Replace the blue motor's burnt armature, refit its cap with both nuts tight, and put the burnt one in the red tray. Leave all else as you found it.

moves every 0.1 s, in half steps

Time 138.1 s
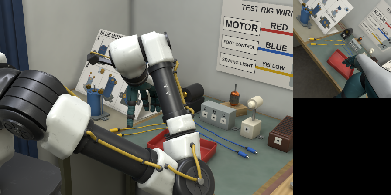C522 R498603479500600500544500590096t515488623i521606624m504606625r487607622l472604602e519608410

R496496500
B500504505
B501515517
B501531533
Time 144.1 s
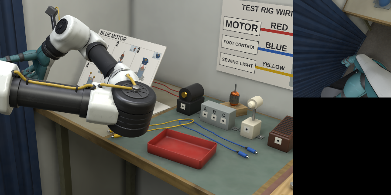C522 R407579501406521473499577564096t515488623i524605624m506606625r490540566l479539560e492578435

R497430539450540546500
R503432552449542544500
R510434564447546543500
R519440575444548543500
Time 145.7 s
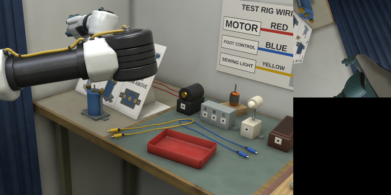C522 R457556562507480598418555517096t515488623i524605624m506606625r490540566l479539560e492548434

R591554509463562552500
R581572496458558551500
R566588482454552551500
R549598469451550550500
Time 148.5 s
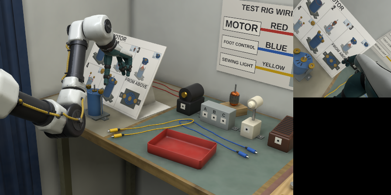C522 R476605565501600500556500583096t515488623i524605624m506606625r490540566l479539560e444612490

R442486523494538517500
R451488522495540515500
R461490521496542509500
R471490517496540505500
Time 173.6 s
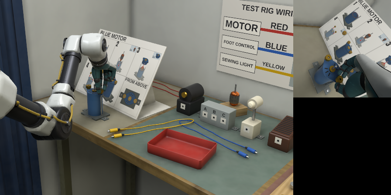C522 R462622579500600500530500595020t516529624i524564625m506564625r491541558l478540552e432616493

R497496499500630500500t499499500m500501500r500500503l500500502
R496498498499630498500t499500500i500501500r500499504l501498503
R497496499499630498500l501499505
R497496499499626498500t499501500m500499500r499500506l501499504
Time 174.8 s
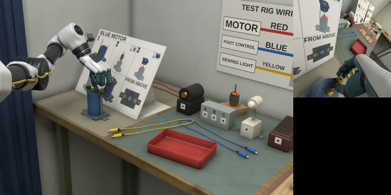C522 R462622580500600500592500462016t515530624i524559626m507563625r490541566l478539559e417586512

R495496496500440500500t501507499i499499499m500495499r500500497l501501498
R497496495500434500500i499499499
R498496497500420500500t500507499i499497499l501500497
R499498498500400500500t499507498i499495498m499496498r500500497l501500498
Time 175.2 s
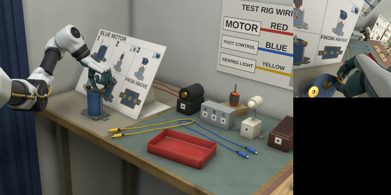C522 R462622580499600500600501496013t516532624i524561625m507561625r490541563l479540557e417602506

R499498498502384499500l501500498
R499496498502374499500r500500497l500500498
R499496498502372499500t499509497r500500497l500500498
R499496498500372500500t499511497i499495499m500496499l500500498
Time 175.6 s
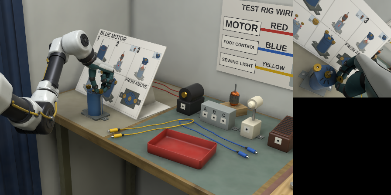C522 R462622580500600500568500573012t516532624i523560625m506560625r490540560l479540555e424614496

R499496498500374500500r500501497l500501498
R497496499500372500500l500501498
R499496498502404499500t498511496r500501498
R499496498501450502500r500501498l500501499
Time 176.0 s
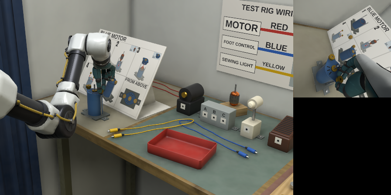C522 R462622579501600500497500600012t516532624i523560625m506559625r490541557l478541552e439613492

hold
hold
Rt498508498i500496499m500497499r500501499l500501499
R499496498500508500500t499504499i500498499m500499499
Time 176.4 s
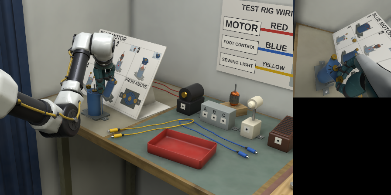C522 R462622579500600500491500600012t515532624i523559625m506559625r490542556l478541551e441613492

R499496498500546500500t500499500i500501500m500501500r500499500l500499500
R497496499500590500500t500498500i499503500m500503500r500499501l500499501
R497496499500620500500t500497500i499503500m500503500
R496496498499626498500
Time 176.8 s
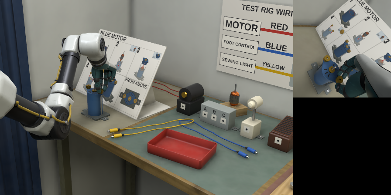C522 R462622580499600500527500596017t515530624i523562625m506561625r490541556l478541551e431616493

R496496498499628498500
R496496498499630498500t500501500i501503500m500502500r500500503l501499502
R497496499499628498500t500500501r500499504l501498503
R497496499499622498500t500504500i501496500m501496500r500499509l501498508
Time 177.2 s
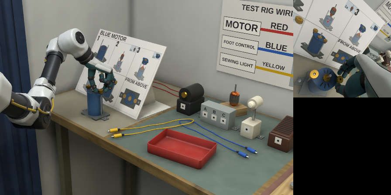C522 R462622580499600500593501536020t515529624i523565625m506564625r490541559l478540553e418609501

R496496498499606498500t500505500i500496500l501499506
R498496497499584498500t500505500i500495500
R498496497499570498500t500499500i500495500m499500500
R499496498500562500500t501501500i500499500m499499500
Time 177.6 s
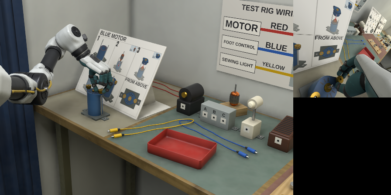C522 R462622580500600500597500477015t514531625i524560626m507562626r490540566l479539559e417593510

R498496497500542500500t501507498i499499499m500497499r500500499
R498496497500514500500t501512497i499496498m500494498r500500497l500500498
R498496497500478500500m500494497l501500497
R498496497500454500500r500500497
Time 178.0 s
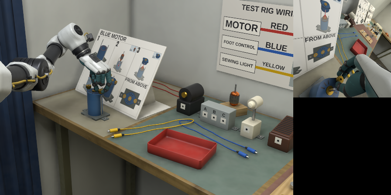C522 R462622580500600500592500461012t515533624i524560625m506561626r490540564l479539558e417587512

R497496495500440500500t501511497i499495499m500494498r500500497l501501497
R498496497500430500500m500494498r500500497
R498496497500412500500r500500497l500500498
R498496497500392500500i499494498r500500497l500500498
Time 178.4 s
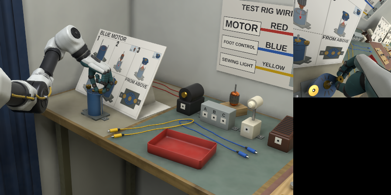C522 R462622580499600500600501501012t516533624i524559625m506560625r490540561l479540555e417603505

R498496497502380499500t499512496l500500498
R499496498502374499500r500501497l500501498
R499496498502372499500l500501498
R499496498500372500500
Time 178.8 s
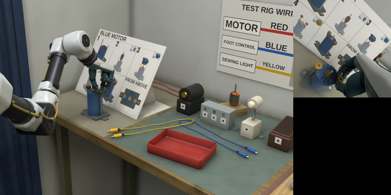C522 R462622580500600500571500570011t516533624i524559625m506560625r490541558l479540552e425615496

R499496498500374500500
R499496498500380500500t499509497i499496498m500496498r499501499l500501500
R499496498501418502500t499503499i500499499m500499499r500501500l500501500
R499496498501468502500t500499500i500501500m500501500r500500501l500500501
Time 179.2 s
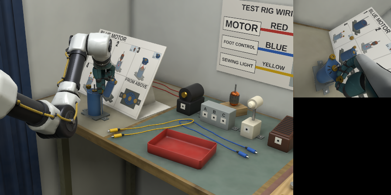C522 R462622579501600500495500600012t516532624i524560625m506560625r490542556l478541551e439613492

R497496499501536502500t500497500i500503500m500503500r500499501l500499500
R497496499500590500500t500496500i500504500m500504500
R497496499500620500500
R497496499500628500500t500499500i500503500m500503500l501500501
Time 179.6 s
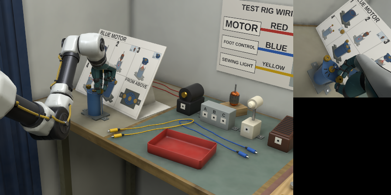C522 R462622579500600500536500593020t516528624i524563625m506564625r490541557l478541552e431616493

R497496499500630500500t499500500r500500504
R497496499500630500500r500499504l501499505
R496496498499628498500r500498504l500499504
R496496498499624498500t499505500i499496500m500495500r500500506l500499506
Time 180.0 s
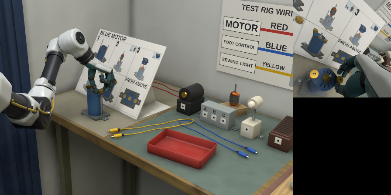C522 R462622580499600500593501537022t516528624i524565625m506566625r490540561l479540556e418609501

R496496498499606498500
R497494499499586498500m500495500
R499494498500570500500t500499500i500496500m500495500
R499494498500562500500m500500499
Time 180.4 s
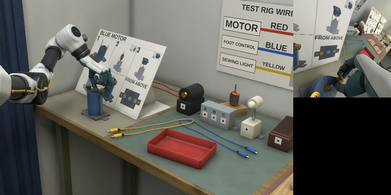C522 R462622580500600500597500477015t514531625i523561625m506561626r490540566l479539559e417593510

R498494497500540500500i500496500m500500499
R495496496500514500500t501506499i500501500m500497499
R495496496500480500500t501510498i499498499m500494499r500500498l500500498
R496496498500454500500t501509498r500500497
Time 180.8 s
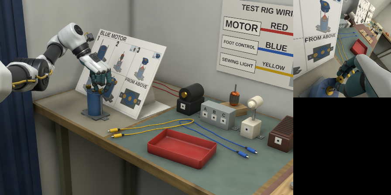C522 R462622580500600500593500464013t515532624i524560625m507562626r490540566l479539559e417587512

R498496497500438500500t500508498i499496499m499494498l501500497
R498496497500430500500m499493497r500500497
R498496497500412500500r500500497l501501498
R498498497502394499500t498508497m500495497l501500498
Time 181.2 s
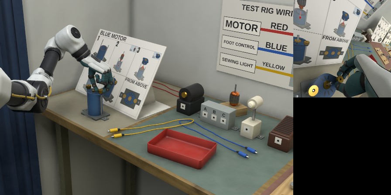C522 R462622580499600500600501508012t516532624i523560625m506560626r490540562l479539556e417603505

R498498497502380499500m500495498r500500497l500500498
R498496497502376499500t498510497i500496498l500500498
R499496498500374500500t498511497i499495498m500494498r500500497l500500498
R499496498500372500500t498512497l500501498
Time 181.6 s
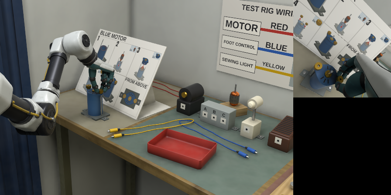C522 R462622580500600500564500577012t516532624i524559625m506560625r490540559l479540553e425615496

R499496498500372500500r500501498l500501498
R499496498500378500500
R499496498501418502500l500501499
R499496498501462502500r499501499
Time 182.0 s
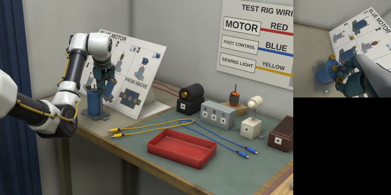C522 R462622579501600500495500600012t516532624i523559625m506559625r491541557l479541552e439613492

R497496499501492502500
hold
Rt498512496r500502499
R499496498
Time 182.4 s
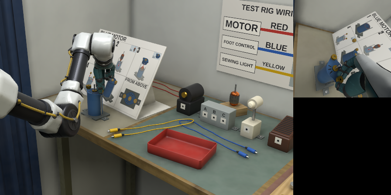C522 R462622579500600500491500600012t515532624i523559625m506559625r490542556l478541551e440613492

hold
hold
R500498500
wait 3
Rt499506498i500498499m500497499
R499496498500506500500t500501500i500501500m500500501
R499496498500544500500t500498500i500502500m500502500
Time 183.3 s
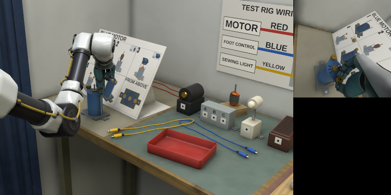C522 R462622580500600500492500600013t515531624i523560625m506559625r490543556l478541551e440613492

R499498498499590498500t500496500i500504500m500504500
R496498498499620498500
R495496499499628498500
R495496499500630500500t500500499m500503500r500499502l500499502
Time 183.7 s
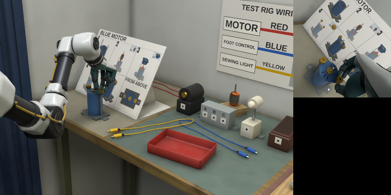C522 R462622580499600500555501583021t515527624i523563625m506563625r490543556l478541551e427615495

R497496499499628498500t500501500i500501501r500497503l500499504
R498496497499624498500r500499505l500499503
R499494498499618498500t500503501i500498501m500496500r500498508l501498507
R496494498499602498500t500505500i500494500m500495500
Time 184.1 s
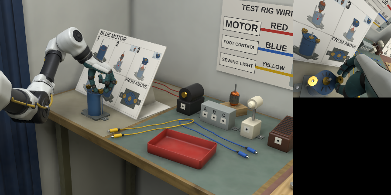C522 R462622580499600500598501518021t515529624i524564626m506565625r490541561l478540556e417605504

R496494498499582498500t500505500i500493500m500495500
R496496498499568498500t500500499i500493500m500495500r500500502
R499496498500564500500t500502499i500498499m500498499
R498496497500546500500t501507498i499497498m500497498r500501499l500501499
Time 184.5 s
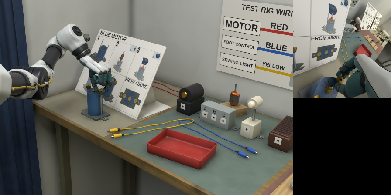C522 R462622580500600500596500474014t515530624i524558626m506561626r490540566l479539560e417589511

R497496495500520500500t501513497i499496498m500495497r500500497l500500497
R497496495500486500500t502514496i499495498m500493497l501500497
R498496497500458500500i499494498r500500497l501500497
R498496497502440499500r500500497l501501497
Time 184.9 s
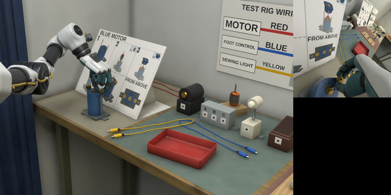C522 R462622580499600500596501470011t516533624i524558625m507560625r490540563l479539557e417590511

R498496497502432499500r500500497
R498496497500416500500t499512496r500500497l500500498
R498496497500398500500t499512497r500500497l500500498
R498496497500382500500
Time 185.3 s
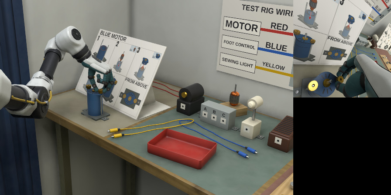C522 R462622580499600500597501523011t517532624i524558625m507560625r491540559l479539554e417606503

R500496496502376499500
R501496497502374499500r499501498l500501498
R501496497502372499500
R499496498500374500500
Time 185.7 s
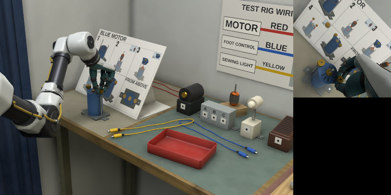C522 R462622580500600500550500587011t517532624i524558625m507560625r490541557l479540552e428615494

R499496498500376500500t498511497i499495498m500495498r500501499
R501496497500408500500t499504499i499498499m500498499r500501500
Rt500499500i500501500m500501500r500500501
R499496498501524502500t500497500i500502500m500503500r500499501l500500501
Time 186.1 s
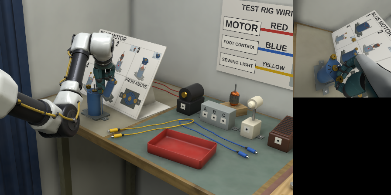C522 R462622579501600500491500600013t518532625i524560625m507560625r490541557l478541551e440613492

R499496498501580502500t499495500i500504500m500505500
R497498499501618502500m500504500
R497498499500628500500t500499500
R496496500499628498500t499500500i500502500r500500502l500500502
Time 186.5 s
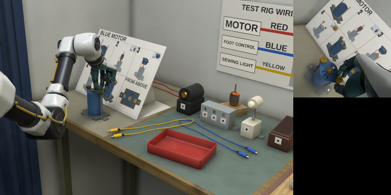C522 R462622579499600500542500591021t517527625i524563625m507565625r490540558l478541552e428616494

R496496500499628498500l501499504
R497496499499626498500t498500500r500501505l500499503
R497496499499622498500t498502500i500499500m500499500r500499505l501499506
R496494498499608498500t499506500i499495500m500495500r500500506
